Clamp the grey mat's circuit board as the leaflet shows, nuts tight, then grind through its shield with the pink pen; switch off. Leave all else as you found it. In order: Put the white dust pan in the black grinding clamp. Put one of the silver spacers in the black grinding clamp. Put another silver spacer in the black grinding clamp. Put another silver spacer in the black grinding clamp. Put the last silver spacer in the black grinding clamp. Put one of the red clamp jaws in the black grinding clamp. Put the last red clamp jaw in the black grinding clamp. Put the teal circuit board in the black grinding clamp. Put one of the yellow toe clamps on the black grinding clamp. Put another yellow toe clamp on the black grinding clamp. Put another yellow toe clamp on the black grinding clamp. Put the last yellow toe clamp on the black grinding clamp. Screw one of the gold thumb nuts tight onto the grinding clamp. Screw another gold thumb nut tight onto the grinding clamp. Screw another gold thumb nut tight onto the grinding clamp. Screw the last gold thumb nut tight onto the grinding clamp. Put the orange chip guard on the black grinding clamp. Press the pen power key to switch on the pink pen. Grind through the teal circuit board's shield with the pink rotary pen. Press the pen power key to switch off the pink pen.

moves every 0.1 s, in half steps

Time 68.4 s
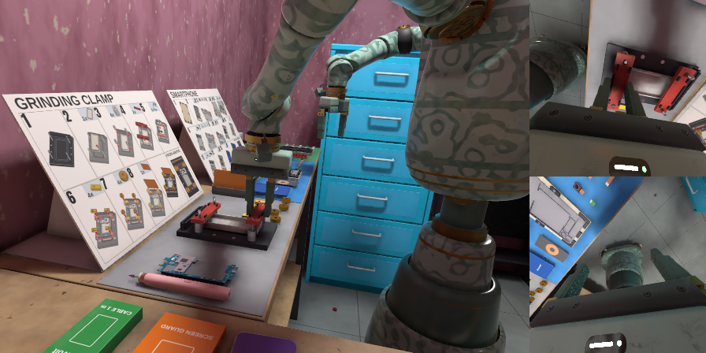C516 R559549539500600500571500571110e619464568 L500571413500600500403500523025e523468364

L500518500
L500514500
L502508500
hold
hold
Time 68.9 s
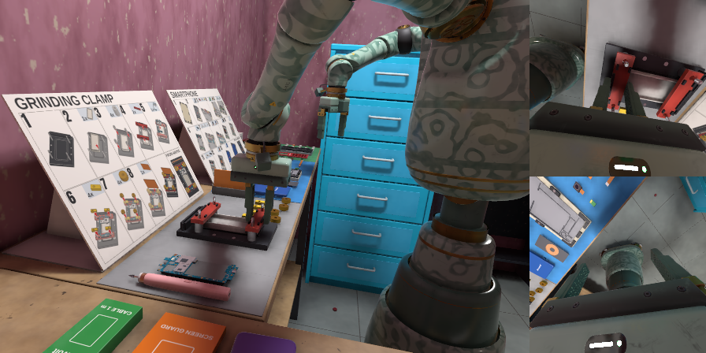C516 R559549539500600500571500571110e619464568 L500575413500600501403500522025e521469365

L500500500500500500510
L500500500500500500508
hold
hold
L500490500
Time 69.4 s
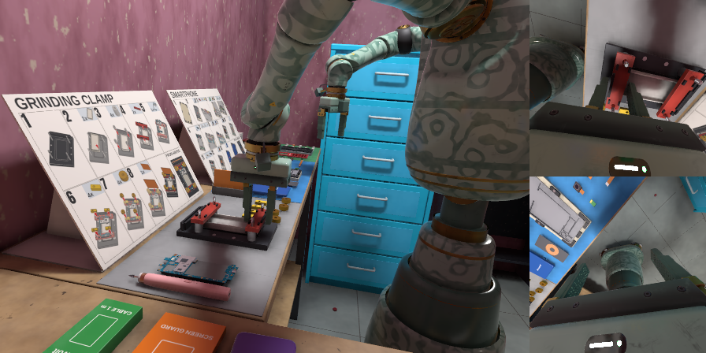C516 R559549539500600500571500571110e619464568 L500575413500600501403500522033e521469365

L500476500
L493464488500516500500
L478460471500540500500
L465468456500560500500
L454480443500572500500
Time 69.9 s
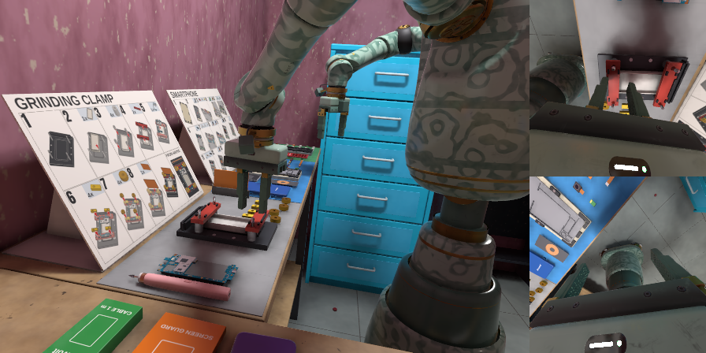C516 R559549539500600500571500571110e619464568 L496567408500600500412500547033e526465361

L448488435500578500532
L443492434500578500500e508496493
L445498434500578500500e502506498
L445504434500578502500
L446510436500578502500
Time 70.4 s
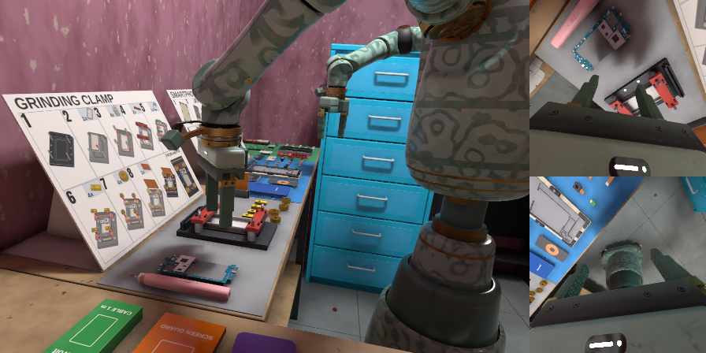C516 R559549539500600500571500571110e619464568 L481566390500600501465499594065e527464360

L448516435498578502500
L454522445498570502500
L467530462500558500500
L483530479500538500500
L493526490498518502500
